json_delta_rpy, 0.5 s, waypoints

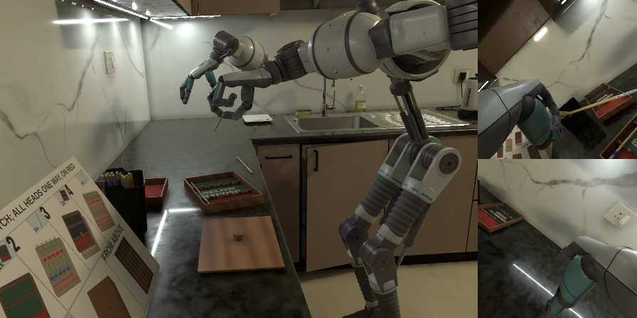R 676 -331 1067, 0 0 -100, 100 0 0, 119, tips 21 -14 152, 30 130 154, 6 130 155. L 677 287 1092, 46 8 -88, -88 9 -46, 0, tips 24 -49 133, 28 -66 135, 9 -55 81. Base. Camera 814 1361 1284, -16 -95 -28, -98 18 -4

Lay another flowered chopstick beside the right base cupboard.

{"right": {"position": {"x": 0.1, "y": -0.1, "z": -0.7}, "rotation": {"roll": 0.1, "pitch": 0.0, "yaw": 0.0}}, "left": {"position": {"x": -42.2, "y": -102.8, "z": -54.2}, "rotation": {"roll": -7.1, "pitch": 8.7, "yaw": 1.0}, "thumb": {"thumb_x": 0.5, "thumb_y": -3.0, "thumb_z": -1.3}, "index": {"index_x": 0.3, "index_y": 2.8, "index_z": -1.6}, "middle": {"middle_x": 0.0, "middle_y": 0.0, "middle_z": -0.1}}, "base": {"forward": 0.0, "left": 0.2, "turn_left": 0.0}}
